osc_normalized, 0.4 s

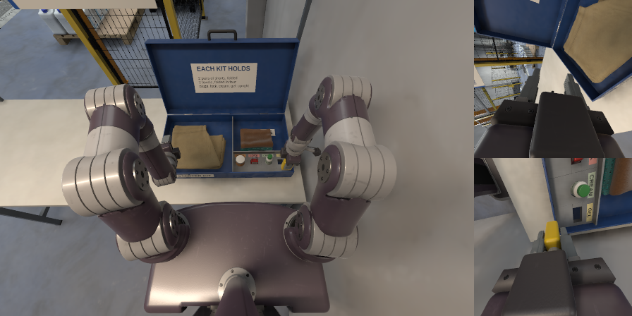R 387 -227 972, -1 0 -100, 100 0 -1, 30. L 431 284 1069, 84 22 -50, -48 -12 -87, 51. Base. Head 0 62. Camera 8 0 1745, 47 0 -88, 0 -100 0

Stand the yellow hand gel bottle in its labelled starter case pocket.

[0.002, -0.001, -0.001, 0.000, 0.000, 0.000, 0.53, 0.001, -0.002, 0.000, 0.000, 0.000, 0.000, -0.08, 0.421, -0.005, -0.002, 0.000, 0.000]
